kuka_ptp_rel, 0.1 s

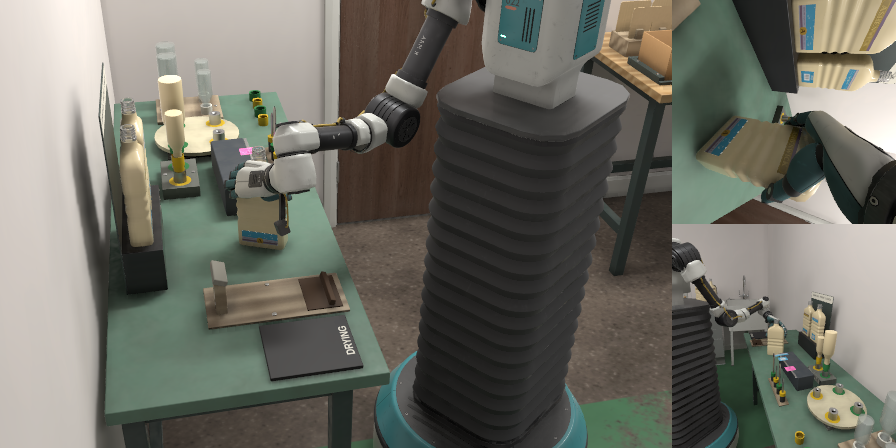R joints 22 8 83 125 107 -162, 418 -371 130, -64 -42 -64, 55 -83 0, 96, tips 15 -10 123, 21 109 122, 4 108 124, -13 110 120, -28 104 102. Torso joints 428. Base. Camera 1414 731 987, -63 -56 -53, -67 74 1

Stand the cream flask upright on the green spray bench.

SET_thumb({thumb_x 0.4, thumb_y -4.3, thumb_z -1.3})
SET_index({index_x 0.2, index_y 4.8, index_z -2.8})
SET_middle({middle_x 0.1, middle_y 3.2, middle_z -2.2})
SET_ring({ring_x 0.1, ring_y 4.8, ring_z -2.7})
SET_little({little_x 0.0, little_y 3.4, little_z -3.0})
